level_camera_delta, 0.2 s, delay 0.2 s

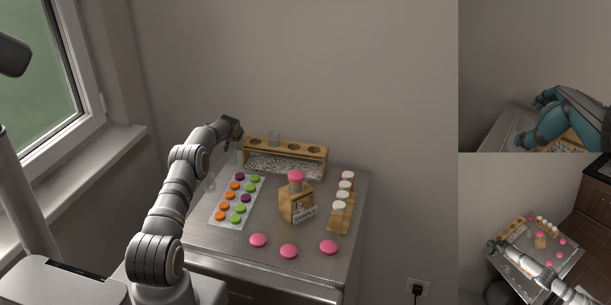R -61 820 1301, -26 92 29, 54 -10 83, 57, tips 13 4 105, 18 74 105, 4 74 105. Base. Camera 906, -5 55 83, 100 8 0

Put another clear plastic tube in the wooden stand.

R500528495500492500501t500500500i500500500m500500500 B500500500
